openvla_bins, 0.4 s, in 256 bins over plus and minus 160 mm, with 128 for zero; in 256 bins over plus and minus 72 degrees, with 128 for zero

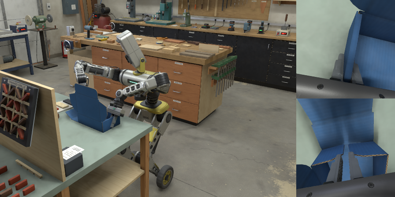R -423 68 1894, 7 96 29, 57 -27 77, 15. L -237 171 1781, -32 95 -7, -80 -23 55, 9. Base. Camera 1650, 1 -93 -37

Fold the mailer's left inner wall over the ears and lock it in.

111 106 132 125 118 124 37 126 116 123 128 129 128 18 128 128 128
